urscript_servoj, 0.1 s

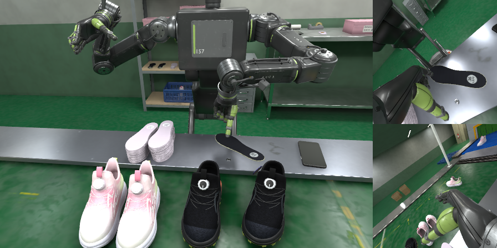R joints -2 61 47 144 -119 83 -71, 395 -347 395, 72 56 -41, 60 -80 -5, 96, tips 15 -12 123, 21 106 124, 4 106 125, -13 107 122, -28 104 102. L joints 74 26 -83 99 99 -96 -109, 377 70 91, 24 -7 -97, 97 -2 24, 72, tips 15 12 123, 16 -106 124, 6 -44 75, -10 -40 66, -21 -39 59. Torso joints 398. Camera 1147 40 513, -88 -13 -46, -13 99 -3
servoj([-0.0303, 1.0704, 0.8169, 2.5101, -2.0696, 1.4520, -1.2472]) # right
rq_move(0) # right
set_thumb([0.015, -0.012, 0.123]) # right
set_index([0.021, 0.106, 0.124]) # right
set_middle([0.004, 0.106, 0.125]) # right
set_ring([-0.013, 0.107, 0.122]) # right
set_little([-0.028, 0.104, 0.102]) # right
servoj([1.2856, 0.4541, -1.4487, 1.7347, 1.7195, -1.6833, -1.9004]) # left
rq_move(64) # left
set_thumb([0.015, 0.012, 0.123]) # left
set_index([0.016, -0.106, 0.124]) # left
set_middle([0.006, -0.044, 0.075]) # left
set_ring([-0.010, -0.040, 0.066]) # left
set_little([-0.021, -0.039, 0.059]) # left
set_torso([0.398])

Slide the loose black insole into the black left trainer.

servoj([-0.0327, 1.0665, 0.8169, 2.5116, -2.0720, 1.4509, -1.2495]) # right
servoj([1.3433, 0.4352, -1.5580, 1.6844, 1.7630, -1.7225, -2.1399]) # left
set_middle([0.006, -0.044, 0.074]) # left
set_little([-0.022, -0.038, 0.060]) # left
set_torso([0.399])
